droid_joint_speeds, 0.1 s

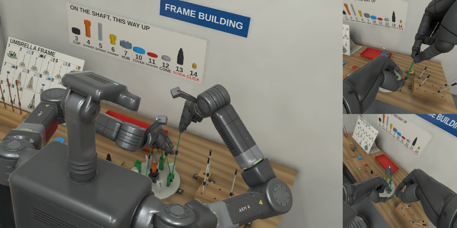R joints 75 31 -44 111 70 -91 47, 460 -52 381, -13 27 -95, 91 42 0, 0, tips 15 39 124, 16 53 126, 6 45 63, -10 43 56, -22 42 51. L joints 83 23 -85 127 30 -97 142, 446 -26 293, 35 -55 -76, -85 -53 0, 5, tips 15 -32 124, 16 -61 126, 6 -43 74, -10 -40 66, -21 -39 59. Torso joints 275. Base. Camera -572 -457 1247, 74 32 -59, 44 -90 6

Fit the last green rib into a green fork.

[0.00, 0.00, 0.00, 0.00, 0.00, 0.00, 0.00, 1.00, 0.000, 0.000, 0.000, 0.000, 0.000, 0.000, 0.000, 0.000, 0.000, 0.000, 0.000, 0.000, 0.000, 0.000, 0.000, -0.09, -0.05, -0.06, -0.11, -0.12, 0.12, 0.00, 0.95, 0.000, 0.000, 0.000, 0.000, 0.000, 0.000, 0.000, 0.000, 0.000, 0.000, 0.000, 0.000, 0.000, 0.000, 0.000, 0.000, 0.000, 0.000, 0.00]
